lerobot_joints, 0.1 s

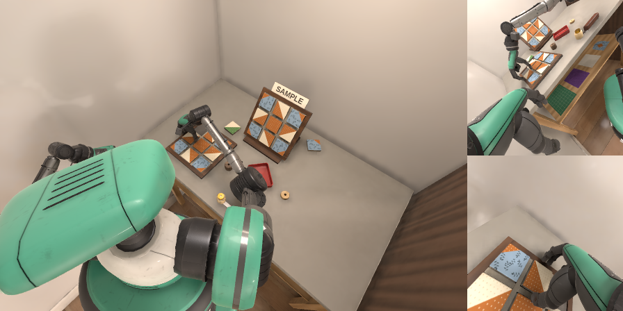R joints 57 0 -49 64 45 -67 -15, 567 104 38, -1 -4 -100, 53 85 -4, 63, tips 15 6 124, 24 85 126, 7 85 126, -10 42 57, -21 41 52. L joints -30 48 35 132 83 -76 -39, 323 314 82, 0 -1 -100, -62 78 -1, 74, tips 15 -2 124, 24 -91 126, 7 -92 126, -10 -40 66, -21 -39 59. Torso joints 267. Base. Camera -46 -207 890, 53 9 -85, 16 -99 -1
{"right_j1.pos": 57.1, "right_j2.pos": 0.2, "right_j3.pos": -49.5, "right_j4.pos": 64.5, "right_j5.pos": 45.0, "right_j6.pos": -66.9, "right_j7.pos": -14.7, "right_grip.pos": 66, "right_thumb_x.pos": 15.0, "right_thumb_y.pos": 6.2, "right_thumb_z.pos": 124.4, "right_index_x.pos": 23.9, "right_index_y.pos": 84.5, "right_index_z.pos": 125.9, "right_middle_x.pos": 6.9, "right_middle_y.pos": 84.8, "right_middle_z.pos": 125.6, "right_ring_x.pos": -10.1, "right_ring_y.pos": 42.5, "right_ring_z.pos": 57.2, "right_little_x.pos": -21.3, "right_little_y.pos": 41.0, "right_little_z.pos": 51.9, "left_j1.pos": -30.1, "left_j2.pos": 47.7, "left_j3.pos": 35.4, "left_j4.pos": 131.7, "left_j5.pos": 82.8, "left_j6.pos": -76.0, "left_j7.pos": -38.9, "left_grip.pos": 77, "left_thumb_x.pos": 14.9, "left_thumb_y.pos": -1.9, "left_thumb_z.pos": 124.4, "left_index_x.pos": 23.9, "left_index_y.pos": -90.9, "left_index_z.pos": 125.6, "left_middle_x.pos": 6.7, "left_middle_y.pos": -91.7, "left_middle_z.pos": 125.6, "left_ring_x.pos": -10.0, "left_ring_y.pos": -40.2, "left_ring_z.pos": 65.7, "left_little_x.pos": -21.2, "left_little_y.pos": -39.5, "left_little_z.pos": 59.1, "t1.pos": 267.0, "forward.pos": 0.0, "left.pos": 0.0, "turn_left.pos": 0.0}

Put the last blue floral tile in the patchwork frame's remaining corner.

{"right_j1.pos": 57.8, "right_j2.pos": 0.3, "right_j3.pos": -49.1, "right_j4.pos": 65.4, "right_j5.pos": 45.1, "right_j6.pos": -68.2, "right_j7.pos": -14.1, "right_grip.pos": 78, "right_thumb_x.pos": 15.0, "right_thumb_y.pos": 1.3, "right_thumb_z.pos": 124.4, "right_index_x.pos": 23.9, "right_index_y.pos": 91.9, "right_index_z.pos": 125.9, "right_middle_x.pos": 6.8, "right_middle_y.pos": 91.2, "right_middle_z.pos": 125.6, "right_ring_x.pos": -10.0, "right_ring_y.pos": 40.0, "right_ring_z.pos": 62.4, "right_little_x.pos": -21.3, "right_little_y.pos": 40.1, "right_little_z.pos": 54.8, "left_j1.pos": -30.1, "left_j2.pos": 47.7, "left_j3.pos": 35.4, "left_j4.pos": 131.7, "left_j5.pos": 82.8, "left_j6.pos": -76.0, "left_j7.pos": -38.9, "left_grip.pos": 78, "left_thumb_x.pos": 14.9, "left_thumb_y.pos": -1.9, "left_thumb_z.pos": 124.4, "left_index_x.pos": 23.9, "left_index_y.pos": -90.9, "left_index_z.pos": 125.6, "left_middle_x.pos": 6.6, "left_middle_y.pos": -91.9, "left_middle_z.pos": 125.6, "left_ring_x.pos": -10.0, "left_ring_y.pos": -40.2, "left_ring_z.pos": 65.8, "left_little_x.pos": -20.9, "left_little_y.pos": -39.5, "left_little_z.pos": 59.1, "t1.pos": 267.0, "forward.pos": -0.2, "left.pos": 0.1, "turn_left.pos": 0.0}
